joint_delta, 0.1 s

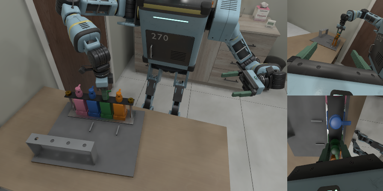R joints 128 38 -124 103 -79 65 124, 481 -212 959, 0 0 -100, -91 -40 0, 31. L joints -4 36 36 121 -54 77 -60, 331 324 1052, 38 -92 -7, -92 -39 8, 110. Torso joints 471. Base. Camera 1041 139 1560, -70 -20 -69, -30 95 3

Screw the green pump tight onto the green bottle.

R507493488500503495762491 B500500500
